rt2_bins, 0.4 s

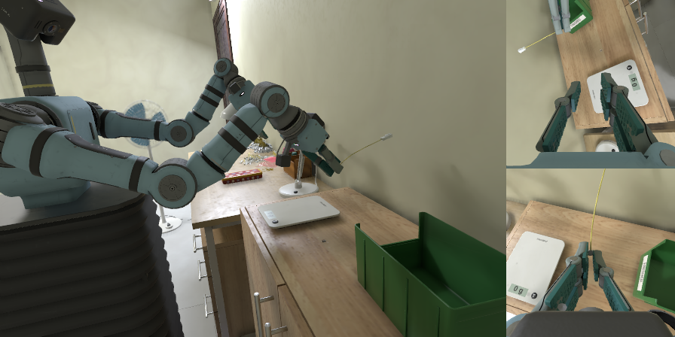R 656 -204 1003, 66 21 -73, 28 -96 -2, 6. L 565 16 1081, 35 -55 -76, -81 24 -54, 30. Camera 350 -806 1195, 19 95 -26, 97 -22 -11

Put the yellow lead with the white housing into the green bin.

0 143 102 126 169 146 58 255 128 128 128 128 128 128 191
